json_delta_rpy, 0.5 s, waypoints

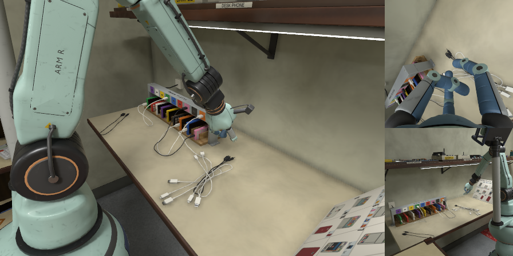R 477 -5 178, 58 11 -81, -79 -18 -59, 27, tips 0 29 103, 15 8 146, -15 9 147. Base. Camera -15 -441 536, 54 70 -46, 80 -60 1

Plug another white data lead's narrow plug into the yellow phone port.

{"arm": {"position": {"x": 4.5, "y": -13.0, "z": -37.1}, "rotation": {"roll": 0.8, "pitch": 3.9, "yaw": 2.4}, "thumb": {"thumb_x": 0.0, "thumb_y": 0.7, "thumb_z": -0.1}, "index": {"index_x": 0.2, "index_y": 0.0, "index_z": 0.1}, "middle": {"middle_x": 0.1, "middle_y": 0.0, "middle_z": -0.1}}, "base": {"forward": -0.1, "left": 0.0, "turn_left": 0.0}}
